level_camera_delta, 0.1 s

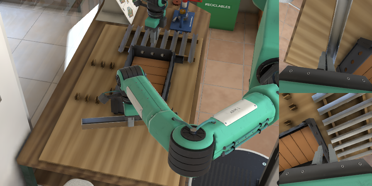R 82 975 1313, 0 100 0, 43 0 90, 18. L -11 996 856, 0 100 -1, -11 1 99, 2. Base. Camera 1121, 1 71 71, 100 -2 0

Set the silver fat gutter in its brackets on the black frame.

R504501514500519500500 L518471525500486500498 B500500500
